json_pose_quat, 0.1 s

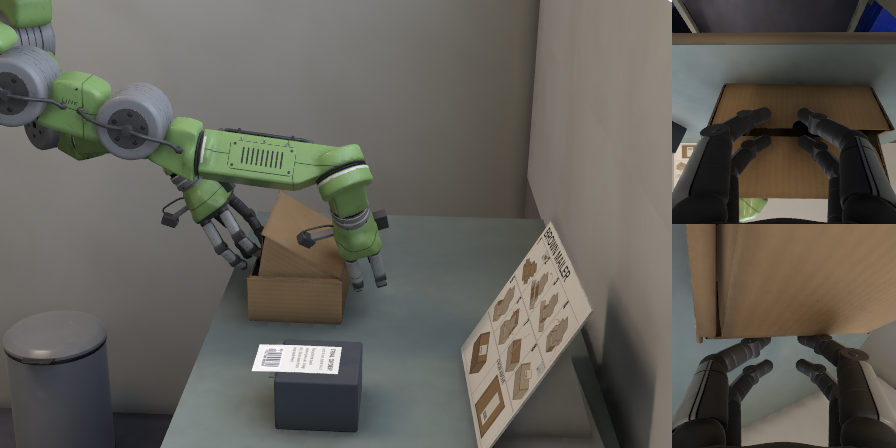R 685 -37 844, 12 53 -84, -31 82 48, 29, tips 19 -22 147, 18 23 147, -18 22 146, -18 -22 147. L 493 -17 864, 60 0 -80, 1 100 0, 28, tips 19 22 147, 18 -22 147, -18 -23 147, -18 25 147. Base. Camera 775 -1610 1519, -8 93 -35, 100 9 0
{"right": {"position": [0.685, -0.037, 0.844], "rotation": [0.100, -0.134, 0.950, 0.265], "gripper": 0.029, "thumb": [0.019, -0.022, 0.147], "index": [0.018, 0.023, 0.147], "middle": [-0.018, 0.022, 0.146], "ring": [-0.018, -0.022, 0.147]}, "left": {"position": [0.493, -0.017, 0.864], "rotation": [0.319, 0.005, 0.948, 0.001], "gripper": 0.028, "thumb": [0.019, 0.022, 0.147], "index": [0.018, -0.022, 0.147], "middle": [-0.018, -0.023, 0.147], "ring": [-0.018, 0.025, 0.147]}, "base": [0.000, 0.000, 0.000]}

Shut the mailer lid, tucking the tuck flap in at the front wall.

{"right": {"position": [0.686, -0.030, 0.881], "rotation": [0.101, -0.122, 0.954, 0.254], "gripper": 0.031, "index": [0.018, 0.025, 0.148], "middle": [-0.018, 0.022, 0.147], "ring": [-0.018, -0.023, 0.146]}, "left": {"position": [0.494, -0.017, 0.864], "rotation": [0.318, 0.006, 0.948, 0.000], "gripper": 0.029, "index": [0.018, -0.023, 0.147], "ring": [-0.018, 0.022, 0.147]}}
